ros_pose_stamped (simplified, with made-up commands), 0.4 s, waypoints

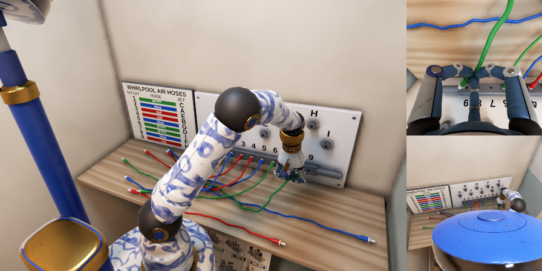R 511 -224 1008, 17 -4 -99, 51 86 5, 6, tips 0 -11 132, 8 6 132, -9 6 133. Base. Camera -285 -366 1655, 73 46 -50, 49 -87 -7
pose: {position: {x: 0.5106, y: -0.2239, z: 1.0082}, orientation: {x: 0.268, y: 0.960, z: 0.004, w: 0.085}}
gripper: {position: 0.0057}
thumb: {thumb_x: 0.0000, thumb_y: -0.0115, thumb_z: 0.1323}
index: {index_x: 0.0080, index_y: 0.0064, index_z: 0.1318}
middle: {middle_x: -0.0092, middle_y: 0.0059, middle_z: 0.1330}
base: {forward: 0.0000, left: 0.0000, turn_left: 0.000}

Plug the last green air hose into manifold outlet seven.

pose: {position: {x: 0.5526, y: -0.1662, z: 0.9631}, orientation: {x: 0.030, y: 0.994, z: 0.014, w: 0.100}}
gripper: {position: 0.0000}
thumb: {thumb_x: 0.0000, thumb_y: -0.0011, thumb_z: 0.1250}
index: {index_x: -0.0042, index_y: -0.0024, index_z: 0.1216}
middle: {middle_x: 0.0052, middle_y: -0.0027, middle_z: 0.1207}
